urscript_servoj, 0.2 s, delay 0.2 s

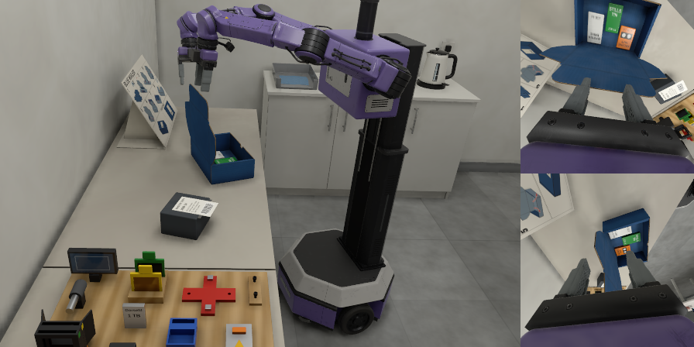R joints 111 32 65 61 -21 -91 -40, 639 -185 271, 3 39 -92, -100 3 -2, 64. L joints 113 -4 67 39 -28 -107 80, 639 10 318, 13 2 -99, -12 99 0, 57. Torso joints 750. Base. Camera 920 1481 793, -29 -83 -47, -95 30 6
servoj([1.9398, 0.5644, 1.1348, 1.0679, -0.3596, -1.5940, -0.6949]) # right
rq_move(81) # right
servoj([1.9772, -0.0713, 1.1660, 0.6807, -0.4901, -1.8684, 1.3964]) # left
rq_move(101) # left
set_torso([0.750])
set_base([0.000, 0.000, 0.0000])

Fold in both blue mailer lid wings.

servoj([1.8437, 0.4598, 1.1815, 0.8314, -0.2792, -1.7205, -0.8794]) # right
servoj([1.9488, -0.0994, 1.1571, 0.6192, -0.5009, -1.8618, 1.3646]) # left
set_base([0.000, 0.000, 0.0002])
